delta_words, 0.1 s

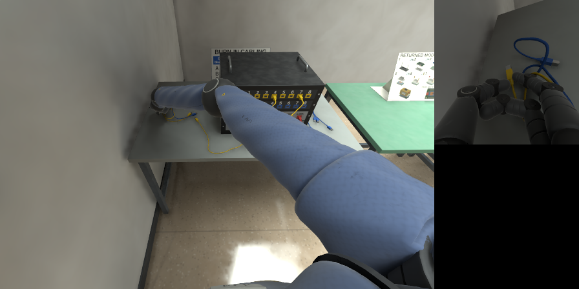R -379 729 1014, -27 64 72, 94 33 5, 0, tips 0 -4 170, 15 20 177, -15 -25 119. Base. Head -14 46. Camera 1571, 0 73 69, 100 0 0

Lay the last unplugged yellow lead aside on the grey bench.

R right 5 up 42 near 3 tipleft 1t500518487i500480492m500500500 B500500500 E500500
